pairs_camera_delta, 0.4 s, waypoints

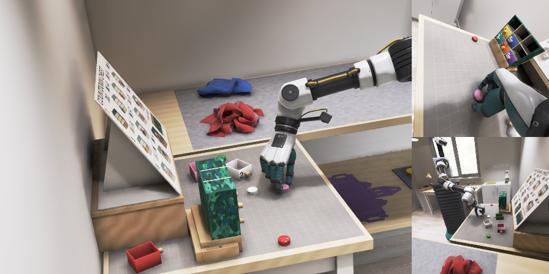R 207 126 1556, 11 91 40, -54 39 -74, 22, tips 15 21 124, 15 73 125, 6 44 74, -10 40 66, -22 39 59. Base. Camera 772, -11 -91 -40

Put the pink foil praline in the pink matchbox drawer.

position x=+0 y=+0 z=+0 rotation rx=-0.1 ry=+0.5 rz=+0.3 grip=-8 thumb thumb_x=+0 thumb_y=+5 thumb_z=+0 index index_x=+0 index_y=-7 index_z=+0 middle middle_x=+0 middle_y=+1 middle_z=+0 ring ring_x=+0 ring_y=+0 ring_z=+0 little little_x=+1 little_y=+0 little_z=+0 | base forward=+0 left=+0 turn_left=+0.0
